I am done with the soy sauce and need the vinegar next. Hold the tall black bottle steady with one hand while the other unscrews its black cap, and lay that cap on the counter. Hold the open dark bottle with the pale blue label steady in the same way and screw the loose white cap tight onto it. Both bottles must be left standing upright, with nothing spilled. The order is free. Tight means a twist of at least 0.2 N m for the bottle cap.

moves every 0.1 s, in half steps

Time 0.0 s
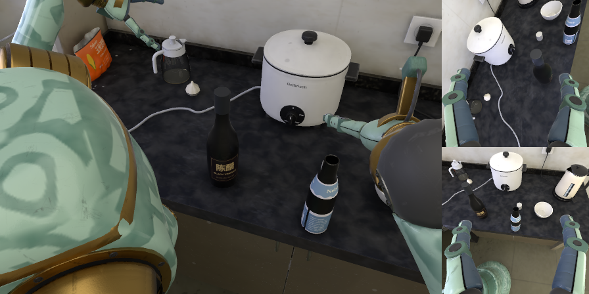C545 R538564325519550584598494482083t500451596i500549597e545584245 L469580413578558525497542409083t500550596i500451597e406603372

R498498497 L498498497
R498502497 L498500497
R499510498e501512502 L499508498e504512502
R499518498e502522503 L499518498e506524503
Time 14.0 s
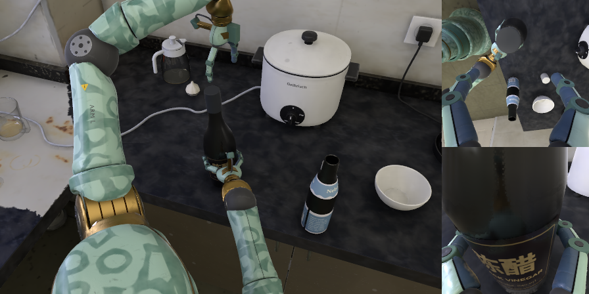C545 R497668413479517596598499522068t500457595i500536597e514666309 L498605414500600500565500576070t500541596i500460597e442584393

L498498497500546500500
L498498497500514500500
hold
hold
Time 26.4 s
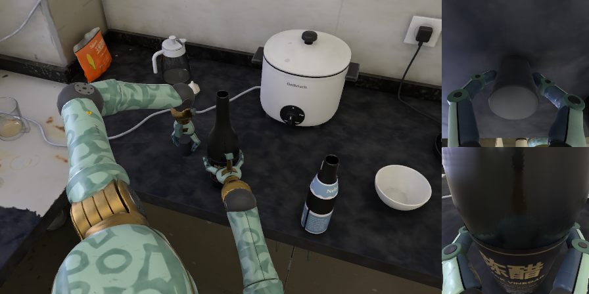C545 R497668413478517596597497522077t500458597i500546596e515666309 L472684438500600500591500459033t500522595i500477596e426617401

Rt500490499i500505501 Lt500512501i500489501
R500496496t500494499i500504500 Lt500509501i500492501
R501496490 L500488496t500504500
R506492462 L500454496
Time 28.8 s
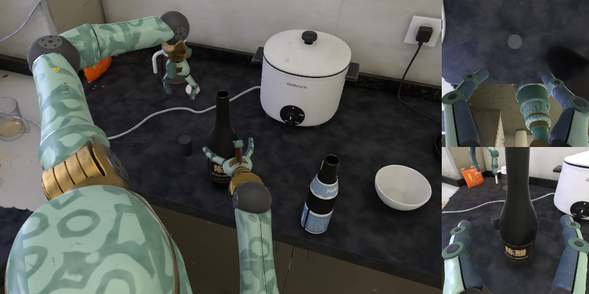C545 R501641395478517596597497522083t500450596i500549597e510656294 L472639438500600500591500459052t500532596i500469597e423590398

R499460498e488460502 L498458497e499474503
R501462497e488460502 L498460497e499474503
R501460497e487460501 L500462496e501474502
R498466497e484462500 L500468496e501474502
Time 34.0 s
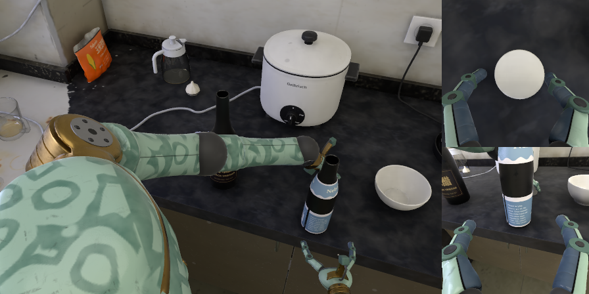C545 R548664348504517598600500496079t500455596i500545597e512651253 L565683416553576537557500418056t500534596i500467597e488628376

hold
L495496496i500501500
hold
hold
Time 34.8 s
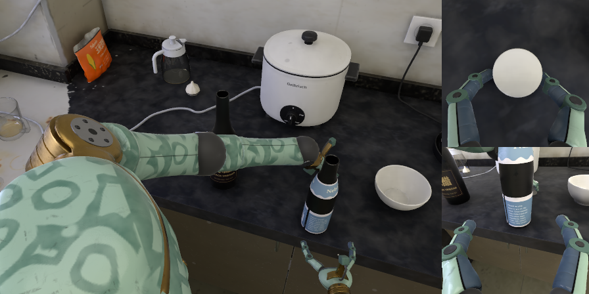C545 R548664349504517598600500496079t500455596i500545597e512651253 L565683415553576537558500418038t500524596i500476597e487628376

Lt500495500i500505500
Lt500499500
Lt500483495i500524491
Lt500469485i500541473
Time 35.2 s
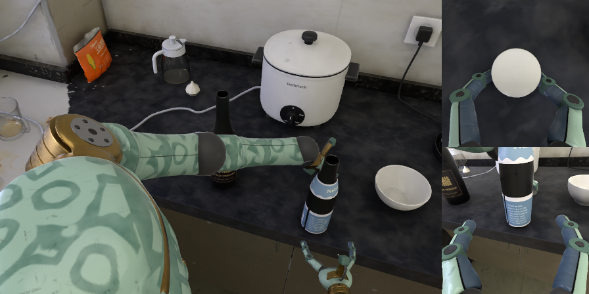C545 R548664349504517598600500496079t500455596i500545597e512651253 L565683415553576537558500418033t500522596i500478597e487628376

Lt500462475i500545458
hold
Lt500463474i500545458
Lt500464476
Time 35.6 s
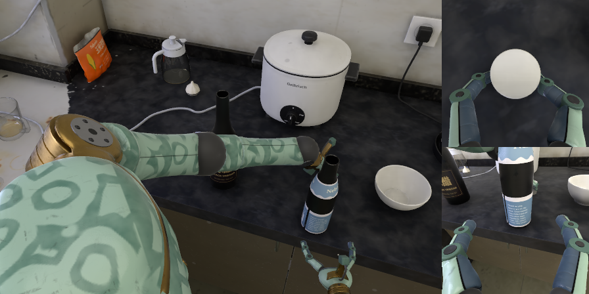C545 R548664349504517598600500496079t500455596i500545597e512651253 L565683415553576537558500418031t500521595i500479596e487628376

hold
hold
L495470496
L488440491
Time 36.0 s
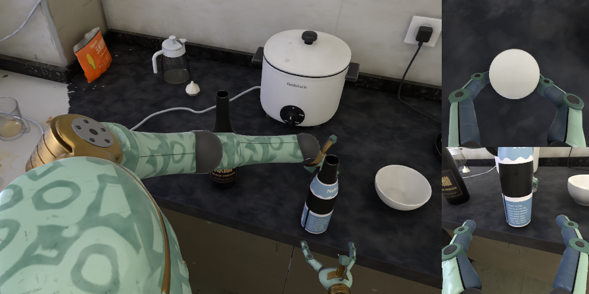C545 R548664348504517598600500496079t500455596i500545597e512651253 L565679415553576537558500418031t500520595i500478596e486628378

R497498499 L472418479500506500500e438496552
L458408467500514500500e426488556
L447402456498520501500e426480552
L444398451498520501500e432474546
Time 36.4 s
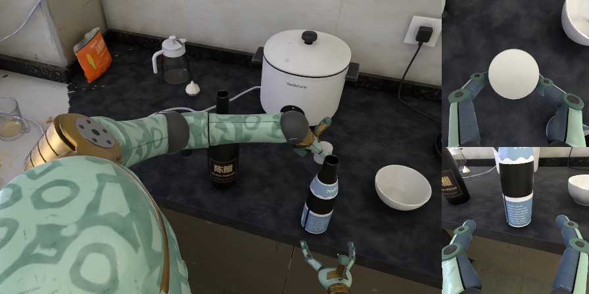C545 R548664349504517598600500496079t500455596i500545597e512651253 L555659408556577531549500413031t500520595i500478596e470626389

L442398448500520500500e440468539
L443398449500522500500
L443398449500522500500
L442398450500522500500
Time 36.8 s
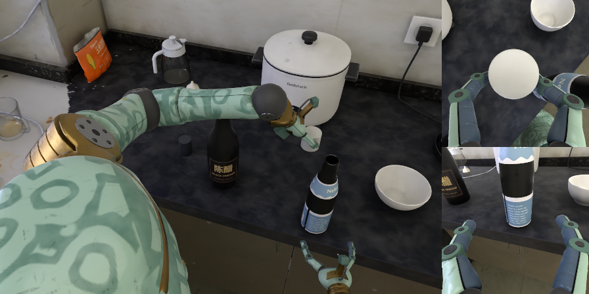C545 R548664349504517598600500496079t500455596i500545597e512650253 L544640398560577523536500407031t500519595i500478596e457618397

L442400450500522500500
L445404453500520500500t500466478i500546457
L465438467500512500500
L488476486
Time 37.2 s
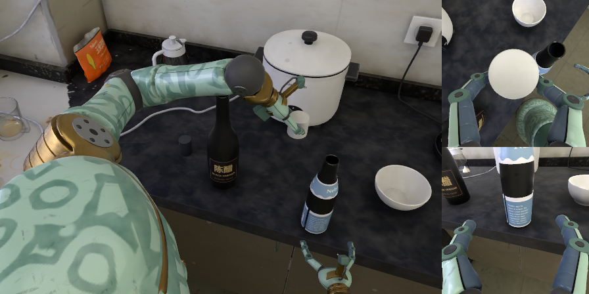C545 R548664349504517598600500496079t500455596i500545597e512650253 L533621389562577515523500403031t500520595i500478596e450610401

hold
hold
hold
hold
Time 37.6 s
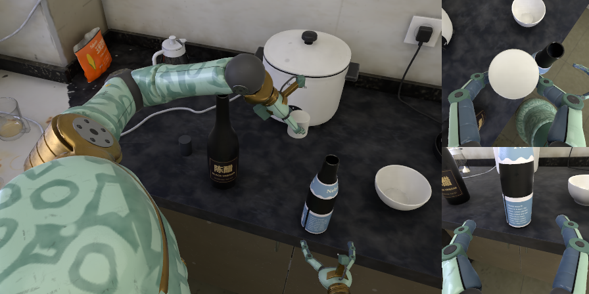C545 R548664349504517598600500496079t500455596i500545597e512650253 L534621389562577515523500403031t500520595i500478596e450610401

hold
L501500497
hold
hold
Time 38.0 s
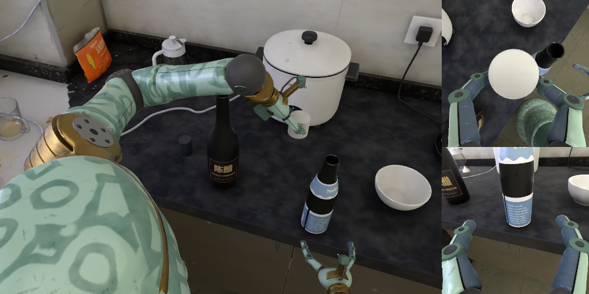C545 R548664349504517598600500496079t500455596i500545597e512650253 L534622389562577515523500403031t500520595i500478596e451610401

hold
R507502540t500504501i500497501 L527498475
R513508580t500512502i500485503 L554498453e577518486
R513512592t500506501i500493502 L562504448
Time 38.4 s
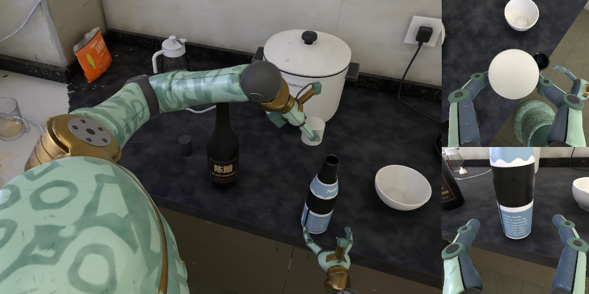C545 R550666360504517598600500496066t500461598i500539599e514650262 L542622383562577515523500403031t500519595i500478596e459612399

R507512584t500512501i500481501 L553510451
R502510568t500494499i500507498 L536512463
R500506553 L523514475
R500504537t500491498 L512514484
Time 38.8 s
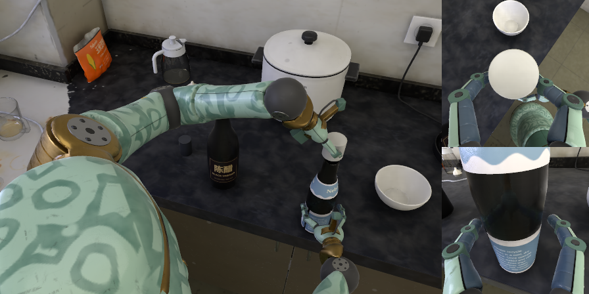C545 R551668375504517598600500496070t500459597i500540598e514647279 L549625377562577515523500403031t500519595i500478596e470616395

R499502522i500506498 L505510493
L501506495
hold
L498498497
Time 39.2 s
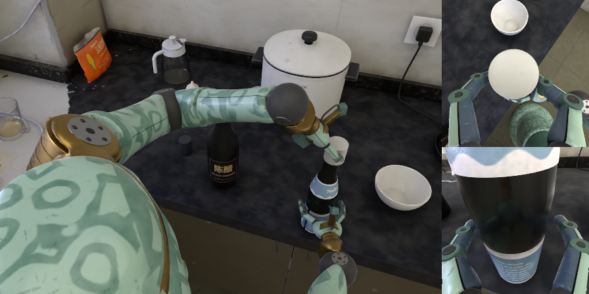C545 R551668377504517598600500496075t500457596i500543597e514646283 L550627376562577515523500403031t500519595i500478596e470617395

hold
hold
hold
L499500498
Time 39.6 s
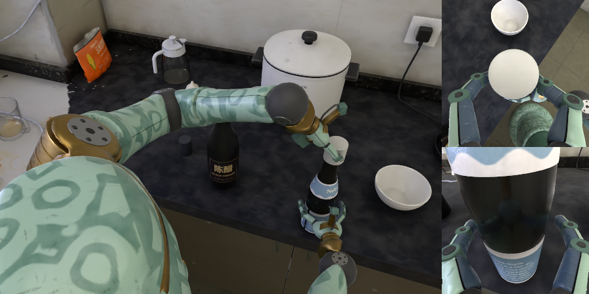C545 R551668377504517598600500496075t500457596i500543597e514646283 L550627376562577515523500403031t500519595i500478596e470617395

L499506498
L499514498
L498518497
L498512497
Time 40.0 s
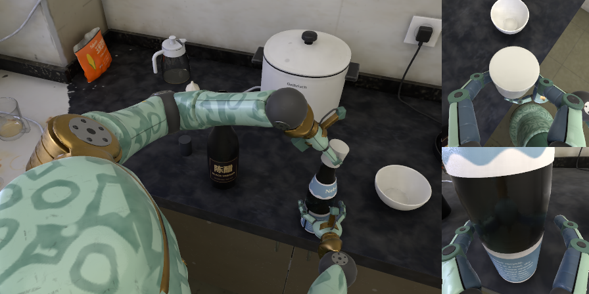C545 R551668377504517598600500496075t500457596i500543597e514646283 L550629376563577515523500403031t500519595i500477596e469618394

R499498498
hold
hold
L498512497
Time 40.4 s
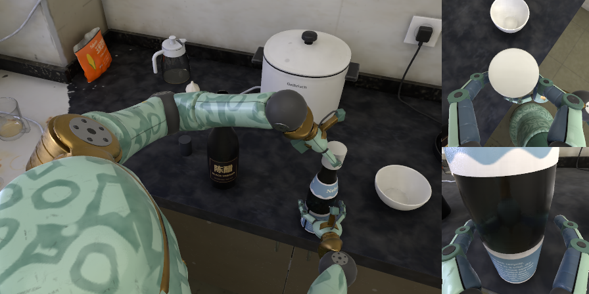C545 R551668377504517598600500496075t500457596i500543597e514646283 L550630376562577515523500403031t500519595i500477596e469618394

L499526498
L499526498500506500500
L499520498500514500500
L499514498502524499500
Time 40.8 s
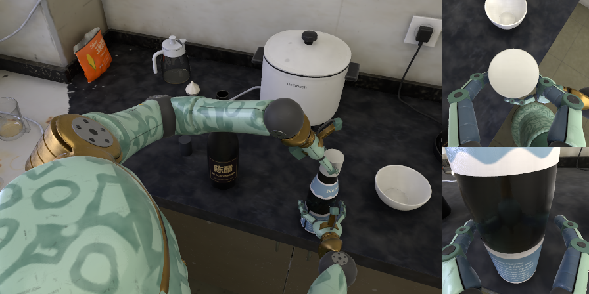C545 R551668377504517598600500496075t500457596i500543597e514646283 L550636377563577510516500401031t500519595i500477596e467620394

L499510498502532499500
L497506499500538500500
L498504501500538500500
L500502500500524500500
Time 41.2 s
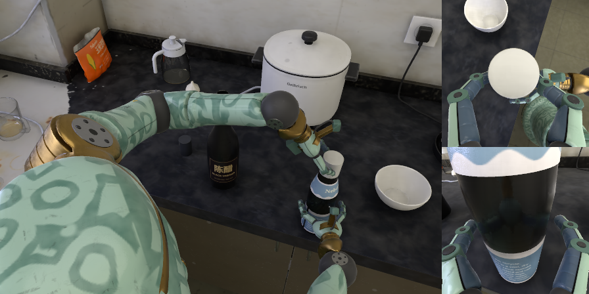C545 R551668377504517598600500496075t500457596i500543597e514646283 L550637377564576494490501400031t500519595i500477595e463618396

hold
hold
hold
L499500498t500480493i500534484
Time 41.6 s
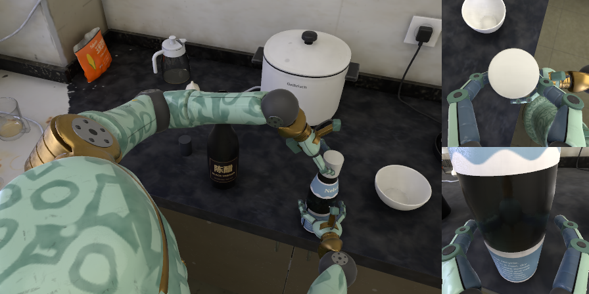C545 R551668377504517598600500496075t500457596i500543597e514646283 L550637377564576493489500401031t500519595i500477595e463618396

L499496498500500500500t500501500i500505500
Lt500502500i500498500
Lt500503500i500496500
Lt500510500i500489500
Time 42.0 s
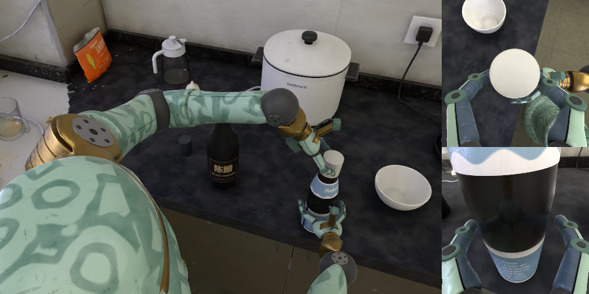C545 R551668377504517598600500496075t500457596i500543597e514646283 L550636377564576493489500401038t500523595i500475596e463618396

Lt500512501i500488501
Lt500510501i500493501
Lt500504501
L499498498i500501500
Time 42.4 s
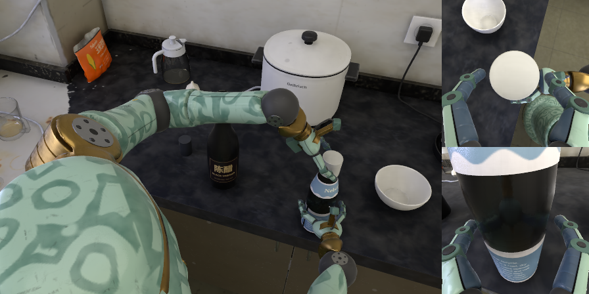C545 R551668377504517598600500496075t500457596i500543597e514646283 L550636377564576493489500401057t500534596i500466597e463618396

hold
L499494498t500503500i500497500
L500472496496494509500
L500454496493488520500t500503500
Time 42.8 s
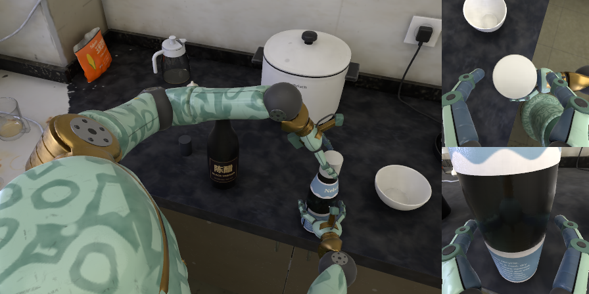C545 R551668377504517598600500496075t500457596i500543597e514646283 L550633377561579493492498400062t500536596i500464597e464617396

L502458496490480531500i500498500
L502472496490474538500e558468492
L501478497491472540500
L501480497492470542500
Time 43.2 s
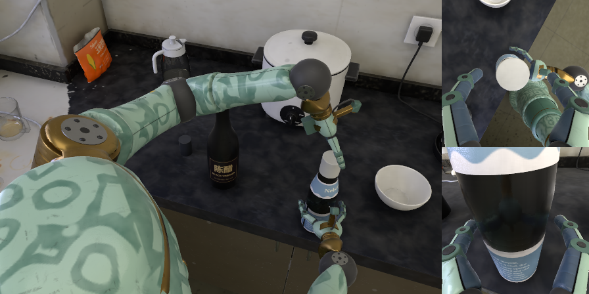C545 R551668377504517598600500496075t500457596i500543597e514646283 L550628377541591496510491401063t500537596i500463597e476611395

L501480495494468542500
L501482495496468541500e556462477
L501482497500468539500e553450479
L501482497502470536500e545452479
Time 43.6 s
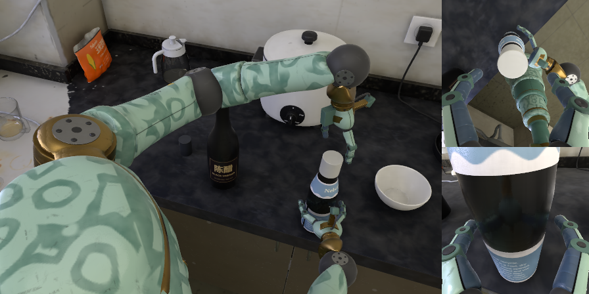C545 R551668377504517598600500496075t500457596i500543597e514646283 L550624377507600500539497408064t500537596i500463597e487602390

L501488497501482522500e530466485
L499494498501494509500
hold
hold
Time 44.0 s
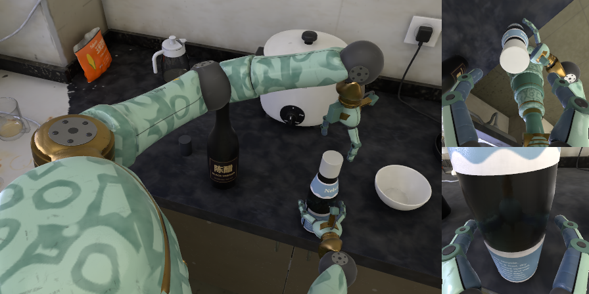C545 R551668377504517598600500496075t500457596i500543597e514646283 L550623377500600500544500410064t500537596i500463597e491598389

R497498499t500505500i500494500 L498536497t500493500i500506500e495506503
R496498500t500513500i500488500 L497568495t500487500i500512500e489520504
Ri500488500 L495564496
Rt500509500i500488500 L498544497i500512500
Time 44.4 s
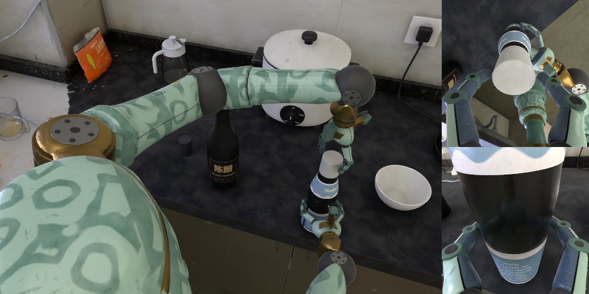C545 R550669377504517598600500496056t500467596i500534597e514646284 L550635377500600500543500410042t500526597i500473597e489601389

Rt500500501i500488500 L499522498i500512500
Rt500510501i500476497 L498506497t500498500i500512500
Rt500528495i500456482 L498500497t500495500i500499500
Rt500541484i500448465 L500500496i500502499
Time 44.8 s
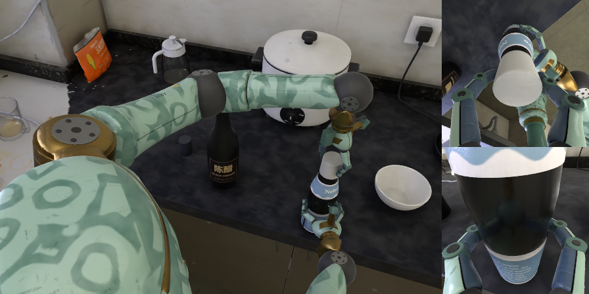C545 R550669377504517598600500496051t500468597i500530597e514646284 L550637377500600500543500410036t500524597i500477597e489603389

Lt500482495i500524490
Rt500541480i500448460 L498500497t500471486i500543471
Rt500539481 L498502497t500463475i500546455
Li500545457
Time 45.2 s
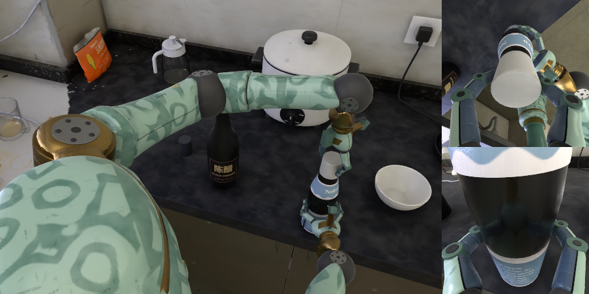C545 R550669377504517598600500496050t500471596i500531597e514646284 L550637377500600500543500410031t500522596i500479596e489603389

Rt500538482i500447459 Lt500463475i500545457
L499500498
hold
hold
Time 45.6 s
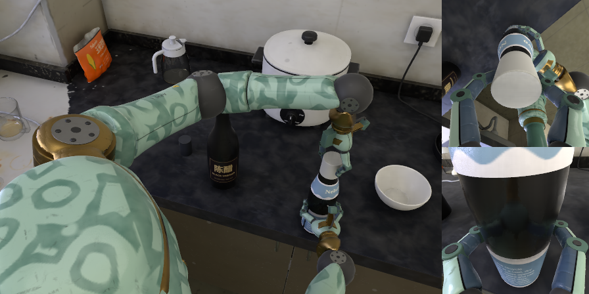C545 R550669377504517598600500496049t500471595i500531597e514646284 L550637377500600500543500410031t500522596i500480596e489603389

hold
L499500498502546499500
L499500498502592499500
L499500498500608500500t500463475i500545459
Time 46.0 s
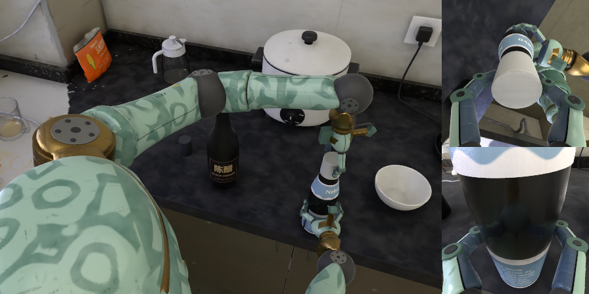C545 R550669377504517598600500496049t500471595i500531597e514646284 L550637377501600500501500400031t500522595i500480595e489603389

L501500497500608500500
L501500497502608499500e504488500
L500500496502610499500
Rt500537484 L498500497501610502500
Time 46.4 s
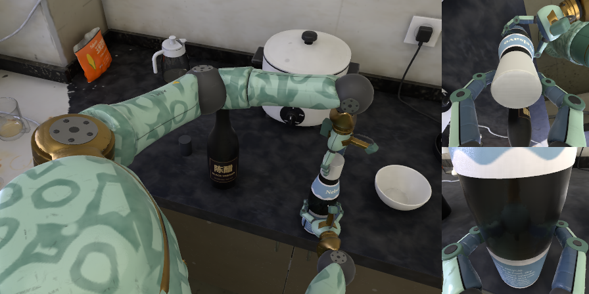C545 R550669377504517598600500496049t500472595i500531597e514646284 L551637377501600500427500431031t500522595i500480595e489601390

L498500497501610502500
L500500496500608500500
L500500496502608499500
L498500497502610499500e503490501
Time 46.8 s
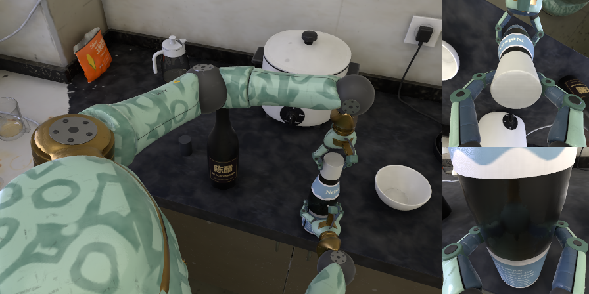C545 R550669377504517598600500496049t500472595i500531597e514646284 L551638376500600500400500506031t500522595i500480595e489600390

L498500497500610500500
L498500497500610500500
L498500497500610500500
L498500497502608499500t500464477i500546458
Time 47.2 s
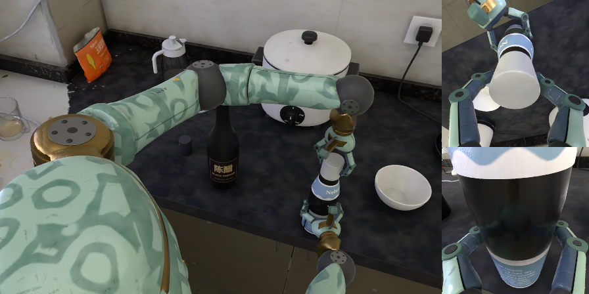C545 R550669377504517598600500496049t500472595i500531597e514646284 L551638376500600500437500578031t500521594i500479595e489599390

L498500497502608499500
L495500496501610502500e500492500
L496500498501610502500
L496500498502610499500
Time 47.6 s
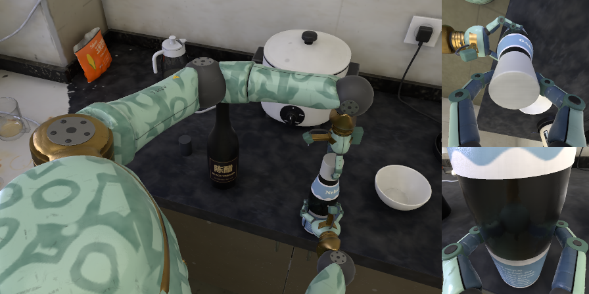C545 R550669377504517598600500496049t500472595i500531597e514646284 L550638376500600500504500600031t500520594i500478595e489598390

L496500498502610499500
L496500498503608501500
L496500498503608501500
L497500499500610500500e500494500
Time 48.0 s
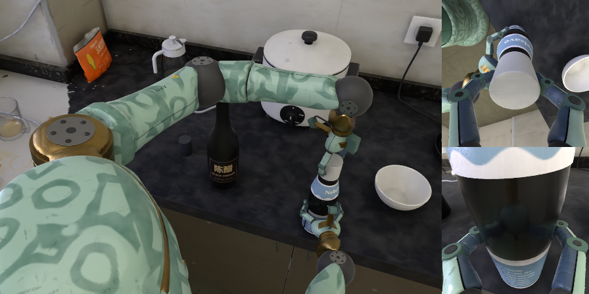C545 R550669377504517598600499496048t500472595i500531597e514646284 L550638376501600500582499557031t500521594i500479595e488597391

L497500499500602500500
L497500499502564499500
L498500497502524499500
hold
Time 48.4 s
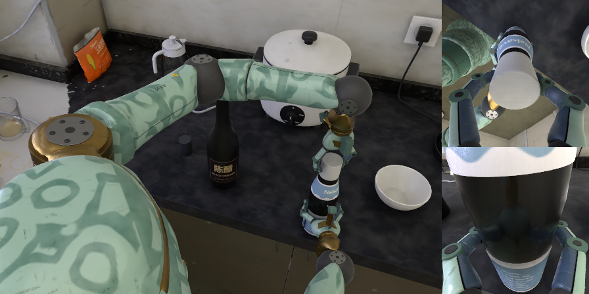C545 R550669377505517598600499495048t500472595i500530597e513646284 L550638376501600500597499523031t500521594i500479595e488596391

hold
R500496496500500500500t500529491i500453474 L499498498t500471486i500542471
Rt500511499i500479496 L499498498500500500500t500489497i500521494
Rt500499500i500501500 L498498497t500501500i500499500
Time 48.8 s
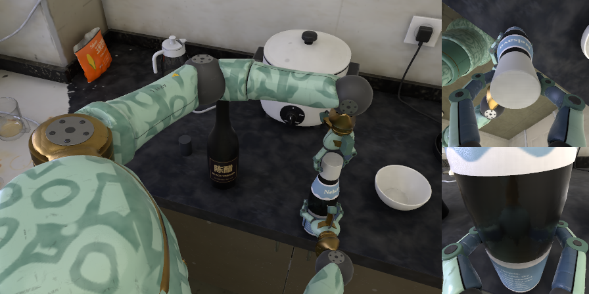C545 R550669377506517598600499494049t500471595i500531597e513646284 L550638376501600500597500524032t500522595i500479596e488596391

Rt500497500i500503500 L498498497t500503500i500497500
Rt500496500i500505500 Lt500504500i500495500
Rt500485500i500516500 L498492497501500497500t500510501i500489501
Rt500484500i500514500 L495458496502500492500t500510501
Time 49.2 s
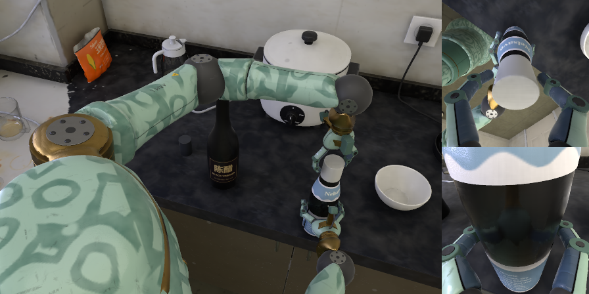C545 R550668377505517598600499495061t500465596i500537597e514646284 L550637376501600500597499523042t500527595i500474596e488596391

R497496490t500489501i500509500 L493428495507500484500t500507501i500493501
R497492463i500501500 L484430493512500472500
R495488431t500501501i500499500 L475448489517500461500
R492482417 L466460485518500455500
